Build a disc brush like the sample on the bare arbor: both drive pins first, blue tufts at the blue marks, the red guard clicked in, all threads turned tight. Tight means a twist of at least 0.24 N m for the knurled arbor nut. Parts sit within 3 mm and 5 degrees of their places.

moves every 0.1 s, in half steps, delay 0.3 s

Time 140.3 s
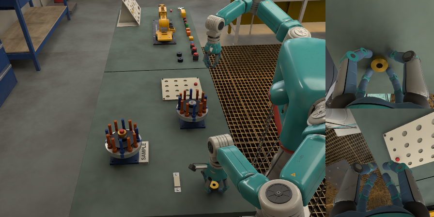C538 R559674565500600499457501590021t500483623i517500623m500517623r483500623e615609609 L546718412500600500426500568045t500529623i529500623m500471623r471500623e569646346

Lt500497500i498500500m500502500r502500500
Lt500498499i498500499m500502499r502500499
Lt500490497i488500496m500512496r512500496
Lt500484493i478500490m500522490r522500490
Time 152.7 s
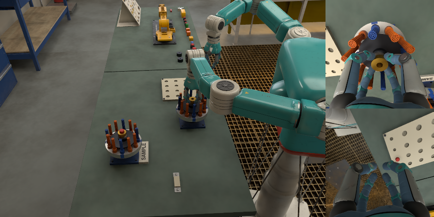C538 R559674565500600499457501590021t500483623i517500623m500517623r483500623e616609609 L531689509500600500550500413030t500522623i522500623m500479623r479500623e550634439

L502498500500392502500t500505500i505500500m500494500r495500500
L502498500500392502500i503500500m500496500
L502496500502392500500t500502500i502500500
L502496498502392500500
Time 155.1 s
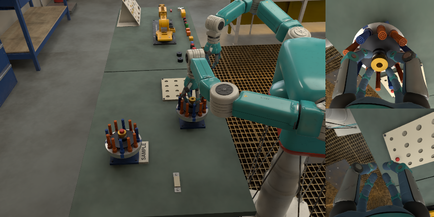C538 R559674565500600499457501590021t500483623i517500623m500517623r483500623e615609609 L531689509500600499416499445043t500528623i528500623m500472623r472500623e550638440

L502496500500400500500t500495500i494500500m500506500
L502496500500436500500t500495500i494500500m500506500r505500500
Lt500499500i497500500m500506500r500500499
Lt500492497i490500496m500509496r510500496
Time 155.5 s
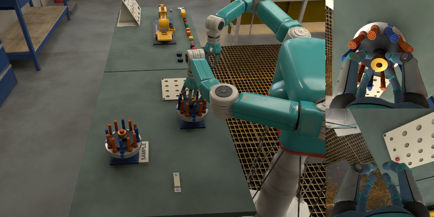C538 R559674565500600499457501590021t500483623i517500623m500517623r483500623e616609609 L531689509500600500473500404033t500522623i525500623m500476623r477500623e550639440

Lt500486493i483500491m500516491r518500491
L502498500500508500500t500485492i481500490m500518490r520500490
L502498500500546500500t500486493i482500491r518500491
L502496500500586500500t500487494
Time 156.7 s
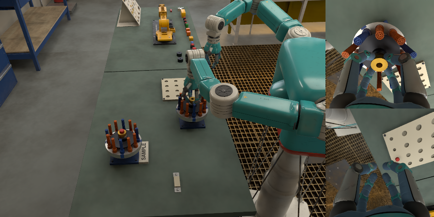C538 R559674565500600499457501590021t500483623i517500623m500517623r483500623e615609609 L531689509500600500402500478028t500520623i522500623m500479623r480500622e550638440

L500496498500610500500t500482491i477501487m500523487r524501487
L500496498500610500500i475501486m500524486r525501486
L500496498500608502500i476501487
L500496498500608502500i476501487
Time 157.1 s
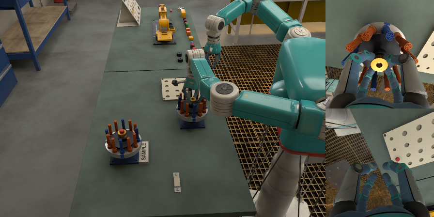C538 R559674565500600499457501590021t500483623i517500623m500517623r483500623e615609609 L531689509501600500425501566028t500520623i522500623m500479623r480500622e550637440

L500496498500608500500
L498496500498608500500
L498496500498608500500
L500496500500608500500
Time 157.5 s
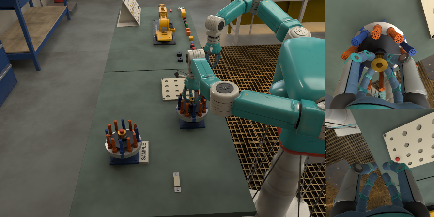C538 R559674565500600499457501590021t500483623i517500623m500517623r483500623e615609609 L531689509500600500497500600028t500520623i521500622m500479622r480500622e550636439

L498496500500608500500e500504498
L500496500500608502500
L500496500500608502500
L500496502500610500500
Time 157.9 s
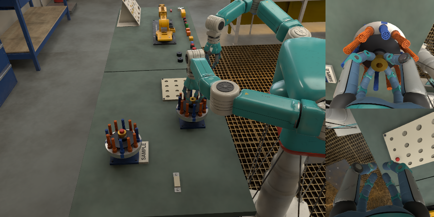C538 R559674565500600499457501590021t500483623i517500623m500517623r483500623e615609609 L531689509501600500564500577028t500520623i521500622m500479622r480500622e550635440

L500496502500610500500
L500496502500608500500
L500496502500608500500
L500496502500610502500t500486493i481501491m499519491r519501491
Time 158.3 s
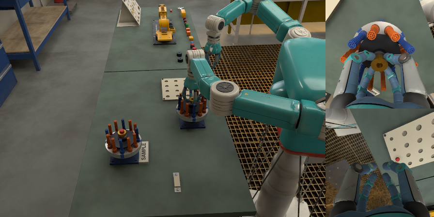C538 R559674565500600499457501590021t500483623i517500623m500517623r483500623e616609609 L531689509500600500600500505028t500520623i521500622m500479622r480500622e550635440

L502496502500610502500t500495498i493500498m500507498r507500498
L502496502500594500500t500501500i501500500m500499500r499500500
L502496500500516500500t500502500i502500500m500498500r498500500
L502496500500436500500t500503500i503500500m500497500r497500500
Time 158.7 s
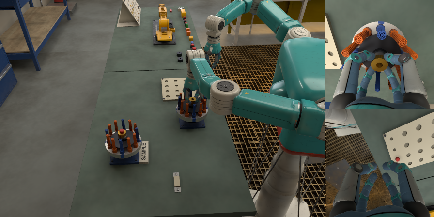C538 R559674565500600499457501590021t500483623i517500623m500517623r483500623e616609609 L531689509500600500563500423029t500521623i522500623m500479623r480500623e550634440

L502498500500398500500t500504500i504500500m500496500r496500500e502510500
L502498500502392500500t500505500i505500500m500496500r495500500
L502498500502392502500i503500500
L502498500500392500500m500498500r497500500
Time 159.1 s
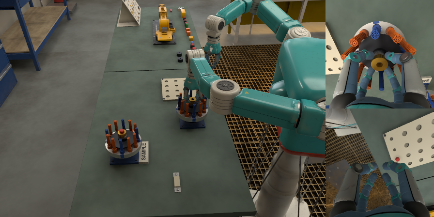C538 R559674565500600499457501590021t500483623i517500623m500517623r483500623e615609609 L531689509500600500582499442036t500525623i525500623m500476623r477500623e550635440

L502498500500392500500
L502496500500390500500m500499500
L502496500502392500500
L502496500502392500500
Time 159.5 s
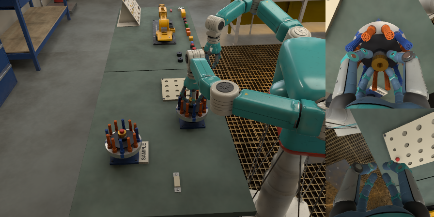C538 R559674565500600499457501590021t500483623i517500623m500517623r483500623e615609609 L531689509500600500599500510042t500528623i528500623m500473623r473500623e550635440

L502498498500390500500
L502498498500390500500
L502498500500392502500
L502498500500392502500
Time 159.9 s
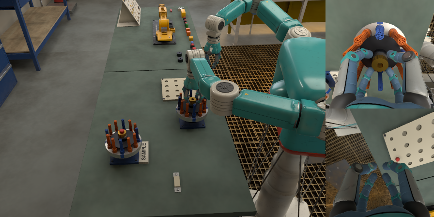C538 R559674565500600499457501590021t500483623i517500623m500517623r483500623e615609609 L531689509501600500551500586043t500528623i528500623m500472623r472500623e550636440

L502496500500392500500e502512500
L502496500502392500500
L502498500500392500500
L500498498500390500500
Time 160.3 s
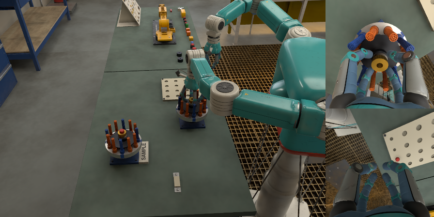C538 R559674565500600499457501590021t500483623i517500623m500517623r483500623e615609609 L531689509500600500471500596043t500528623i528500623m500472623r472500623e550637440

L502496500500390500500
L502496500500392502500
L502496500500392502500
L502498498502392500500
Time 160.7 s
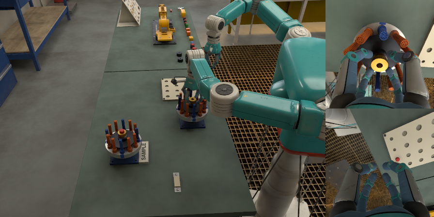C538 R559674565500600499457501590021t500483623i517500623m500517623r483500623e615609609 L531689509500600500415501552043t500528623i528500623m500472623r472500623e550638440

L502498498502392500500
L500498498500390500500
L502498500500390500500
L502496500500392500500t500495500i496500500m500504500r504500500
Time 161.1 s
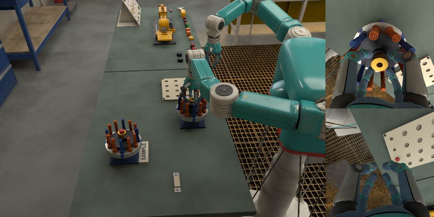C538 R559674565500600499457501590021t500483623i517500623m500517623r483500623e615609609 L531689509500600500407500463043t500528623i528500623m500472623r472500623e550638440

L502496500500392500500t500491500i492500500m500508500r508500500
L502496500500400500500t500494498i492500498m500508498r508500498
L502498500500438500500t500497500i497500500m500503500r502500500
L502498500500478500500t500498499i498500499m500502499r501500499
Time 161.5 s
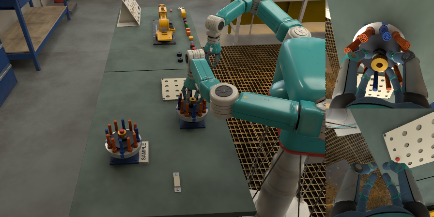C538 R559674565500600499457501590021t500483623i517500623m500517623r483500623e615609609 L531689509500600500465500406036t500524623i525500623m500475623r475500623e550639440

Lt500491497i488500496m500511496r511500496
Lt500484493i479500490m500521490r521500490
L502496500500508502500t500481491i474500486m500526486r525500487
L502496500500546502500t500482491
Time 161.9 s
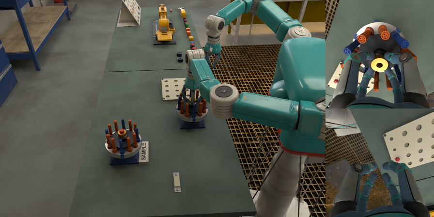C538 R559674565500600499457501590021t500483623i517500623m500517623r483500623e615609609 L531689509501600499492499400030t500522623i522500623m500478623r478500622e550639440

L502496500500586500500i476500487e500502498
L500496500500606498500m500524487
L502496500500608500500
L502496500500608500500
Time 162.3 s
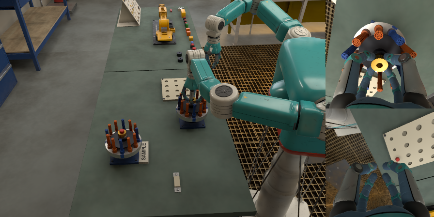C538 R559674565500600499457501590021t500483623i517500623m500517623r483500623e615609609 L531689509500600499468499405028t500520623i521500622m500479622r480500622e550639440

L502496500500608500500
L502496500500610500500
L502496500500610500500
L502496500500608500500
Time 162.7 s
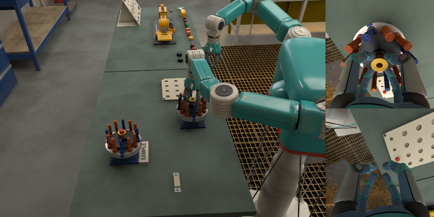C538 R559674565500600499457501590021t500483623i517500623m500517623r483500623e615609609 L531689509501600500409500458028t500520623i521500622m500479622r480500622e550638440

L502496498500608500500
L500496498500608500500
L500496500498608500500
L500496498500608502500
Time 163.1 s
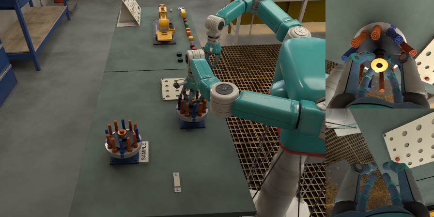C538 R559674565500600499457501590021t500483623i517500623m500517623r483500623e615609609 L531690509500600500412500548028t500520623i521500622m500479622r480500622e550637440

L500496498500610500500e500506498
L500496500498610500500
L500496500500608500500
L500496498500608500500
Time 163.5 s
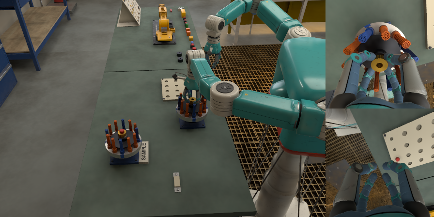C538 R559674565500600499457501590021t500483623i517500623m500517623r483500623e615609609 L531690509500600500477500597028t500520623i521500622m500479622r480500622e550637440

L500496500500608500500
L500496500500608500500
L500496500500608502500
L500496500500610502500
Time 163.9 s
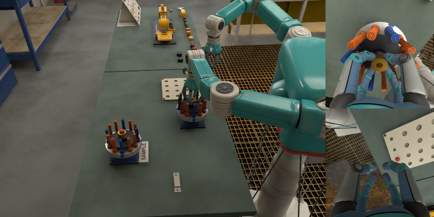C538 R559674565500600499457501590021t500483623i517500623m500517623r483500623e615609609 L531690509501600500556500583028t500520623i521500622m500479622r480500622e550636440

L500496500498610500500
L500496500498608500500
L500496500500608500500
L500496500500610500500
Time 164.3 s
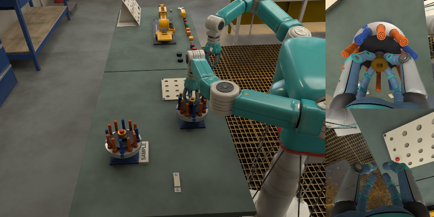C538 R559674565500600499457501590021t500483623i517500623m500517623r483500623e615609609 L531690509500600500597500525028t500520623i521500622m500479622r480500622e550635439

L500496500500608500500t500487494i481500491m500519491r518500492
L500496500500608500500t500495498i493500498m500507498r506500498e500506500
L500496500500594502500t500501500i501500500m500499500r499500500
L500496500500518502500t500502500i502500500m500498500r498500500
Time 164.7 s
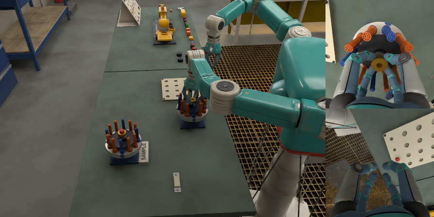C538 R559674565500600499457501590021t500483623i517500623m500517623r483500623e615609609 L531690509501600500578500437028t500520623i521500623m500479622r480500622e550634440

L502498500500436500500t500503500i503500500m500497500r497500500
L502498500500398500500t500503500i503500500m500496500r496500500
L502498500500390500500t500505500i504500500m500496500r496500500
L502498500500392500500t500504500m500497500r496500500
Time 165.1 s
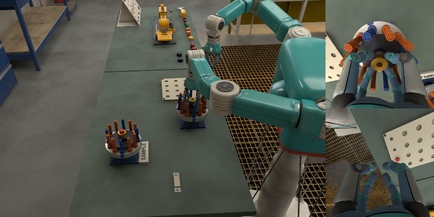C538 R559674565500600499457501590021t500483623i517500623m500517623r483500623e615609609 L531690509500600500568500426033t500523623i524500623m500477623r477500623e550635439

L502498500502392500500m500498500
L502496500502392500500
L502496498500390500500m500499500
L502498500500390500500
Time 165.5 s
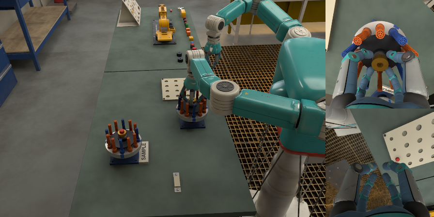C538 R559674565500600499457501590021t500483623i517500623m500517623r483500623e615609609 L531690509500600500600500500042t500528623i528500623m500473623r473500623e550635440

L502498500500392500500
L502496500502392502500e500512498
L502496500502392502500
L502498500500392500500
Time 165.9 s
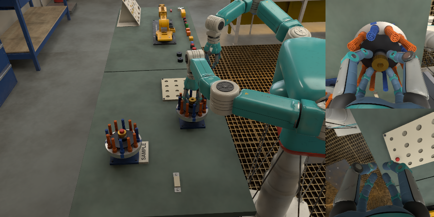C538 R559674565500600499457501590021t500483623i517500623m500517623r483500623e615609609 L531690509501600499567500574043t500528623i528500623m500472623r472500623e550635440

L502498500500390500500
L502498500500392500500
L502496498500392500500
L502496498500390502500
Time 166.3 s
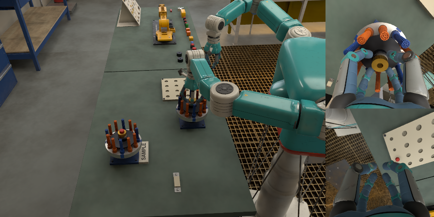C538 R559674565500600499457501590021t500483623i517500623m500517623r483500623e615609609 L531690509500600500491500600043t500528623i528500623m500472623r472500623e550637440

L502498498502392502500
L502498500502392500500
L500498500500392500500
L502498500500392500500
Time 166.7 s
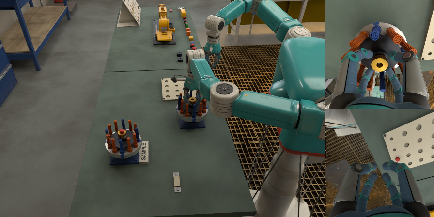C538 R559674565500600499457501590021t500483623i517500623m500517623r483500623e615609609 L531690509500600499427500568043t500528623i528500623m500472623r472500623e550637440

L502496500502390500500
L502496498502390500500
L502496498500392500500
L502498500500392500500
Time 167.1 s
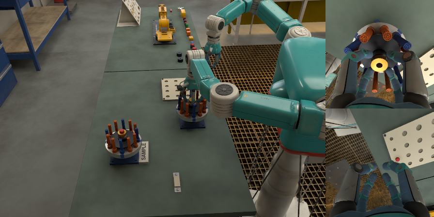C538 R559674565500600499457501590021t500483623i517500623m500517623r483500623e615609609 L531690509500600500402500482043t500528623i528500623m500472623r472500623e550638440

L502498500500392500500t500496500i496500500m500504500r503500500
L500498500500392500500t500490500i495500500m500510500r510500500e502510502
L500496500500400500500t500495500i495500500m500505500
L502496500500438500500t500495500i495500500m500505500r504500500
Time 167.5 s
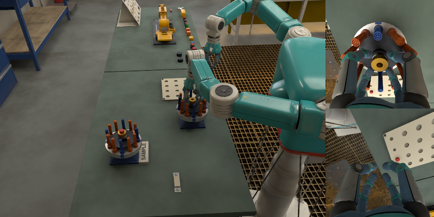C538 R559674565500600499457501590021t500483623i517500623m500517623r483500623e615609609 L531690509500600500447500415041t500527623i527500623m500473623r473500623e550639440

L502496500500478500500t500498500i499500500m500502500
Lt500491496i489500495m500511495r509500496
Lt500485493i481500491m500520490r519500491
L502498500500508502500t500484492i479500490m500522489r520500490
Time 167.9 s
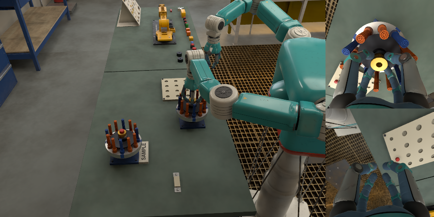C538 R559674565500600499457501590021t500483623i517500623m500517623r483500623e615609609 L531690509500600500492500400031t500522624i524500624m500478624r479500623e550640440

L504496500500546502500t500484492i478500489m500522488r521500489
L502496500500588500500m500522488
L502496500500606498500
L502496500500608500500t500483491i477500488m500524487r522500488
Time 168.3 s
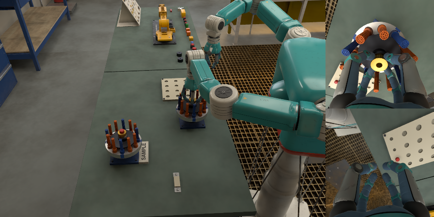C538 R559674565500600499457501590021t500483623i517500623m500517623r483500623e615609609 L531690509500600500478499403028t500520623i522500623m500479623r480500622e550640440

L502496498500610500500
L502496498500610500500
L502496498498608500500t500482491i476500487m500525486r524500487
L502496498498608500500t500480489i473500485m500528484r526500484
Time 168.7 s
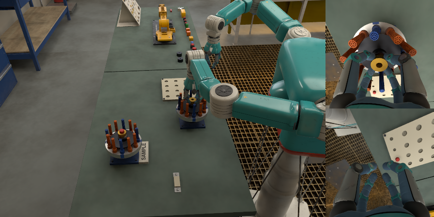C538 R559674565500600499457501590021t500483623i517500623m500517623r483500623e615609609 L531690509500600500413500450028t500520623i522500623m500479623r480500622e550638440

L502496498500610500500t500478487i471500482m500530481r529500481
L500496498500610500500r529500482e500504498
L500496498500608500500
L500496498500608502500
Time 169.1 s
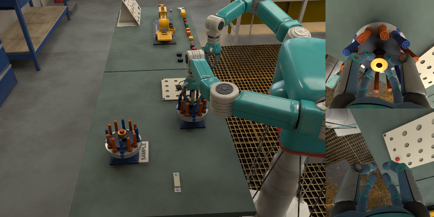C538 R559674565500600499457501590021t500483623i517500623m500517623r483500623e615609609 L531690509501600500405501530027t500520623i521500623m500479623r481500622e550637440

L500496498500610502500
L500496498498610500500
L498496498498610500500
L498496498500608500500
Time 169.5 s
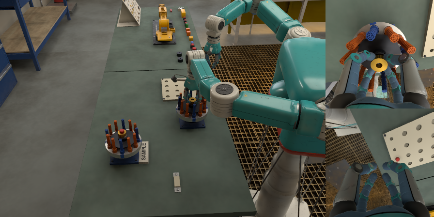C538 R559674565500600499457501590021t500483623i517500623m500517623r483500623e615609609 L531690509500600500458500591027t500520623i521500622m500479623r481500622e550637440

L498496498500608500500
L498496500500608500500
L498496500500608500500
L498496500500606500500
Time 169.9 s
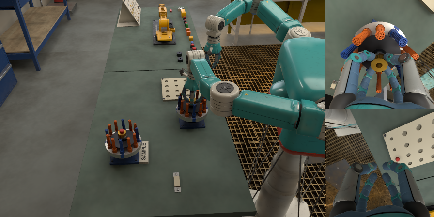C538 R559674565500600499457501590021t500483623i517500623m500517623r483500623e615609609 L531690509501600500529500596027t500520623i521500622m500479623r481500622e550636440

L498496500500592502500
L498496500500574502500
L500496502500568500500
L500496502500566500500
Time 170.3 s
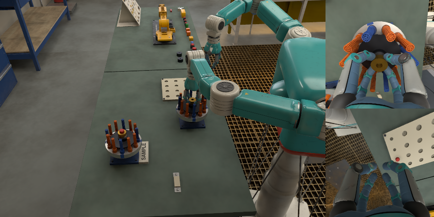C538 R559674565500600499457501590021t500483623i517500623m500517623r483500623e615609609 L531690509500600499592500539027t500520623i521500622m500479623r481500622e550635440

L500496502500566500500
L500496502500566500500
L500496502500566500500e502508500
L500496502500562500500
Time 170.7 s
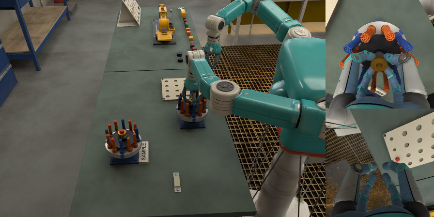C538 R559674565500600499457501590021t500483623i517500623m500517623r483500623e615609609 L531690509500600499599500490027t500520623i521500622m500479623r481500622e550635440

L500496502500540500500
hold
hold
L502496502502522502500
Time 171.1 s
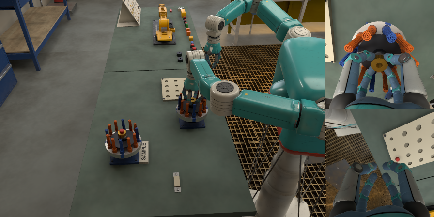C538 R559674565500600499457501590021t500483623i517500623m500517623r483500623e615609609 L531690509501600499588499453027t500520623i521500622m500479622r481500622e550636440

L502496502502538502500
L502496502500528500500
L502496502500512500500
hold
